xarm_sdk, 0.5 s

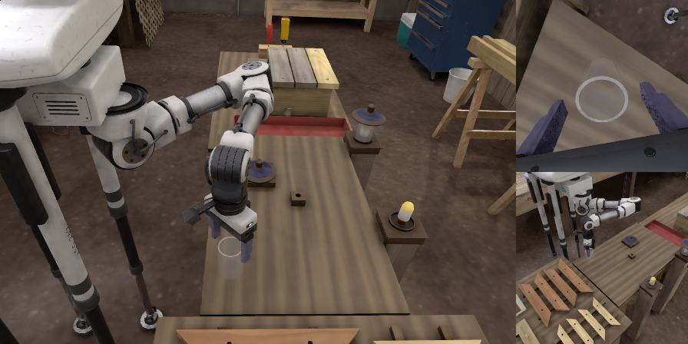R 476 -156 93, 0 -1 -100, -69 73 -1, 85. Base. Camera 481 -675 720, 7 77 -63, 100 -5 5
arm.set_servo_cartesian([475.9, -156.4, 92.7, -179.5, -0.1, -136.8])
arm.set_gripper_position(657)
base.move(0.0, 0.0, 0.0)

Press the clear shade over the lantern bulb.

arm.set_servo_cartesian([476.3, -156.5, 61.5, -179.5, -0.1, -136.8])
arm.set_gripper_position(348)
base.move(0.1, -0.2, 0.0)
